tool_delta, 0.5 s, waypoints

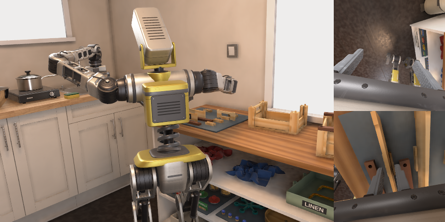R 86 458 1739, 0 100 0, 73 0 68, 25. L -400 258 1626, 0 100 0, 98 0 21, 110. Base. Camera 509, -1 25 97, 100 6 0

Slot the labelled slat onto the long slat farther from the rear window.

R500500494500500500475 B500500500
